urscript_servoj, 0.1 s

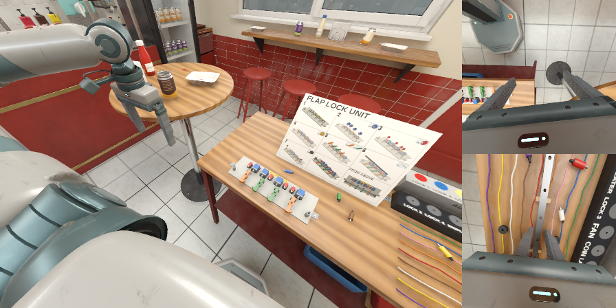R joints 95 91 -104 79 -88 81 -91, 419 -765 46, 0 1 -100, 98 -18 0, 32. L joints 12 101 4 134 110 -94 44, 348 448 231, 0 0 -100, 0 100 0, 128. Torso joints 709. Base. Camera 122 37 573, 59 32 -74, 48 -88 0
servoj([1.6556, 1.5820, -1.8171, 1.3853, -1.5369, 1.4110, -1.5903]) # right
rq_move(192) # right
servoj([0.2132, 1.7673, 0.0759, 2.3399, 1.9128, -1.6413, 0.7687]) # left
rq_move(0) # left
set_torso([0.709])
set_base([0.000, 0.000, 0.0000])

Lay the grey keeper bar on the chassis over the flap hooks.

servoj([1.6550, 1.5830, -1.8164, 1.3932, -1.5381, 1.4108, -1.5833]) # right
set_base([0.000, 0.000, 0.0004])
